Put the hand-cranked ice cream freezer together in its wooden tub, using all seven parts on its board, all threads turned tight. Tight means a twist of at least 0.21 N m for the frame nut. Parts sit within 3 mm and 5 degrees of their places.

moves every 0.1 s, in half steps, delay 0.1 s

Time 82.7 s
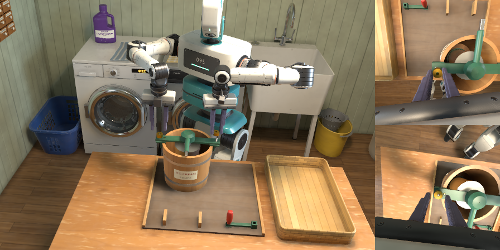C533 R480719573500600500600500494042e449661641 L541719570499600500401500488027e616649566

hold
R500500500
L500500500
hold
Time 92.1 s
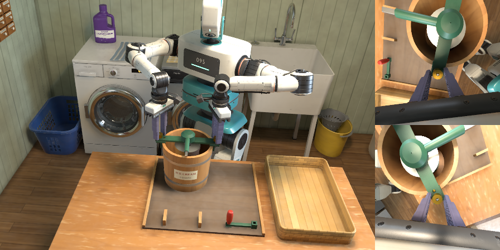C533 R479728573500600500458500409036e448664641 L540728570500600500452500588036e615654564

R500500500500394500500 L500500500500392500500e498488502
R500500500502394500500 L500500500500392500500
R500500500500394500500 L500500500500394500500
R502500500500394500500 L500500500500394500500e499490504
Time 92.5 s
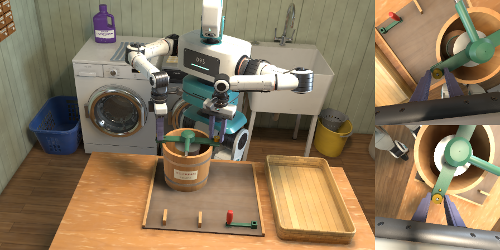C533 R479728573500600500538500407036e447665641 L540728570500600500403500524036e614653564

R500500500500394500500 L500500500500394500500
R500500500500394500500 L500500500500394500500
R500498500500392500500 L500500500500394500500e499486504
R500500500500392500500 L500500500500392500500
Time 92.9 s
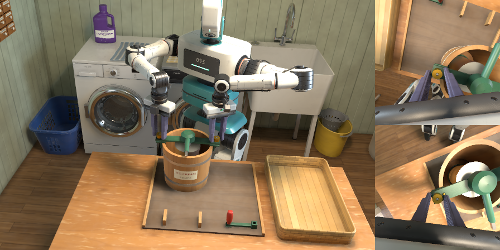C533 R479728573500600500593500464036e447666641 L540728570500600500416500446036e614650565

R500500500500402500500 L500498500500400500500
R500500500500440502500 L500500500500440500500
R500500500500480502500 L500500500500480500500
R500500500500496500500
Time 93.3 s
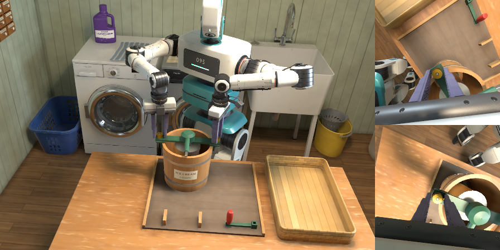C533 R479728573500600500598500522036e448667641 L540728570500600500460500408036e614649566

hold
hold
R500500500500502500464 L500500500500500500464
hold
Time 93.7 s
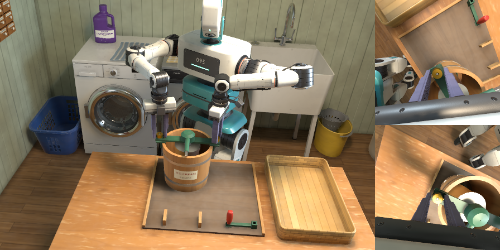C533 R479728573500600500598500522036e448667641 L540728570500600500460500408036e614649566

hold
hold
hold
hold
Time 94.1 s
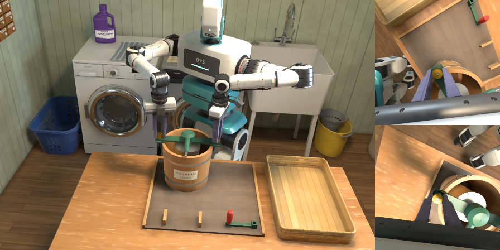C533 R479728573500600500598500522027e448667641 L540728570500600500460500408027e614649566

R500500500500508500500 L500500498500508500500
R500500500500546500500 L500500498500546500500
R500500500500586500500 L500500498500586500500e500504498
R500500500500602500500 L500500498500604500500
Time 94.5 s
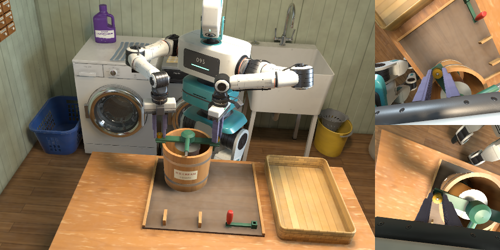C533 R479728573500600500600500497027e448667641 L540728570500600500439500421027e614650565

R500500500500606500500 L500500498500608500500
R500500500500606500500 L500500498500608500500e502506498
R500500500500606500500e500488502 L500500498500606500500
R500500500500606500500 L498500498500606500500
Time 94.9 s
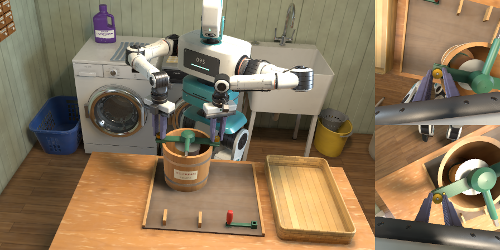C533 R479728573500600500567500425027e448665641 L540728570500600500400500490027e614651565

R502500500500608500500 L498500498500608500500
R502498500500608500500 L498500498500608500500
R502498500500606500500 L498500498500606500500e504506497
R502498500500606500500 L498500498500606502500
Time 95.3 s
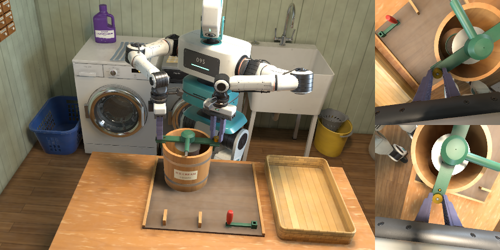C533 R479728573500600500490500400027e448663641 L540728570501600500425500566027e614654564

R502498498500606500500 L498500498500608502500
R502498498500606500500 L498500498500608502500e502504500
R502498498500608500500 L498500498500608502500
R502498498500608500500 L498500498500606500500
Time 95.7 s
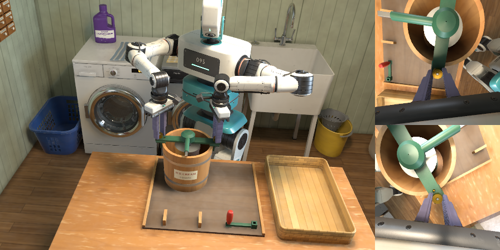C533 R479728573500600500421500439027e448662641 L540728570500600500498500600027e615655563

R500498498500606500500 L498500498500606500500
R500498498498606500500 L498500498500608502500e502506500
R500498498498608500500 L498500500500608502500
R500498498500608500500 L498498500500606500500
